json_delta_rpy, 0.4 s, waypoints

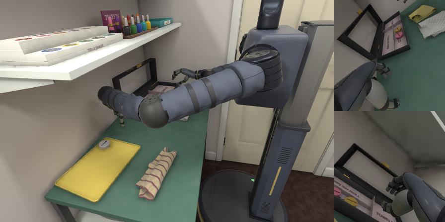R 503 -286 596, 76 1 -65, 65 1 76, 28, tips 15 25 124, 21 68 125, 4 68 125, -12 68 122, -27 71 109. L 637 164 536, 0 -1 -100, -34 94 0, 63, tips 14 -8 124, 24 -86 126, 6 -86 125, -10 -40 66, -22 -39 59. Base. Camera 141 797 1021, 33 -80 -50, -94 -35 -6

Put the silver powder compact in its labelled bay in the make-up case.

{"right": {"position": {"x": 0.1, "y": 0.0, "z": -0.1}, "thumb": {"thumb_x": 0.1, "thumb_y": 0.6, "thumb_z": 0.0}, "index": {"index_x": 0.0, "index_y": -0.4, "index_z": 0.0}, "middle": {"middle_x": 0.0, "middle_y": -0.1, "middle_z": 0.0}, "ring": {"ring_x": 0.0, "ring_y": 0.1, "ring_z": 0.0}, "little": {"little_x": -0.4, "little_y": 0.7, "little_z": 0.3}}, "left": {"position": {"x": 34.0, "y": 127.8, "z": -25.9}, "rotation": {"roll": 0.4, "pitch": 0.1, "yaw": -1.5}, "thumb": {"thumb_x": 0.1, "thumb_y": -0.3, "thumb_z": 0.8}, "index": {"index_x": 0.0, "index_y": -0.2, "index_z": 0.0}, "middle": {"middle_x": 0.0, "middle_y": -0.2, "middle_z": 0.0}, "little": {"little_x": 0.0, "little_y": 0.2, "little_z": 0.2}}}
